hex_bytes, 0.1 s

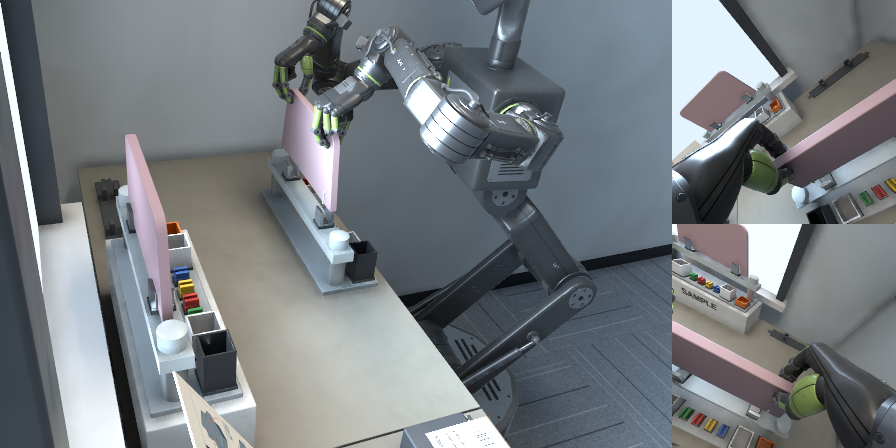R -39 565 1430, 9 97 -22, -92 0 -38, 10, tips 15 32 124, 20 57 126, 5 57 125, -10 43 56, -22 42 51. L 46 566 1221, 0 100 0, 92 1 38, 10, tips 12 -33 124, 18 -57 125, 4 -58 125, -10 -43 56, -22 -42 51. Base. Camera 879, 5 53 85, 99 -10 0

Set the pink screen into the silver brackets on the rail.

8017F982B800800800FFF800800800800800800800800800800800800800800800800805828800800800FFF8008008007FA8087F2800800800800800800800800800800800800
